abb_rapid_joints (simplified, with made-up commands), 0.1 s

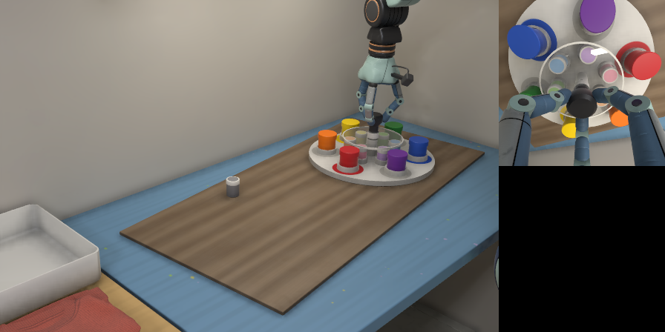R joints 22 24 102 5 45 -66, 439 -181 119, 1 0 -100, 76 65 1, 30, tips 0 -23 145, 20 12 146, -20 12 145. Torso joints 230. Base. Camera -228 1122 628, 57 -71 -41, -78 -63 1
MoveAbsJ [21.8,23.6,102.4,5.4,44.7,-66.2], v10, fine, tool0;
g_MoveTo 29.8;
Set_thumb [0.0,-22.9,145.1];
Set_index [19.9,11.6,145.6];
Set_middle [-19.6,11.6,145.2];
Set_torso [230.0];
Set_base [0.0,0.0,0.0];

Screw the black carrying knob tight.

MoveAbsJ [21.9,23.6,102.2,5.5,45.1,-40.3], v10, fine, tool0;
g_MoveTo 15.2;
Set_thumb [0.0,-5.2,136.6];
Set_index [-4.5,-3.0,130.3];
Set_middle [3.6,-2.5,130.8];
